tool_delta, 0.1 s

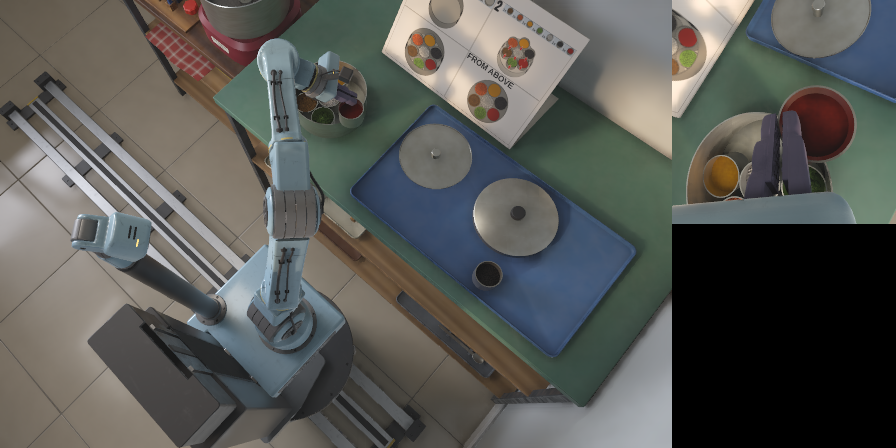R -29 1033 661, 75 66 -4, -8 2 -100, 4. Base. Camera 1166, -6 94 33, 100 6 0

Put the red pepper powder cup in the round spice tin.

R490472495492501506496 B500500500
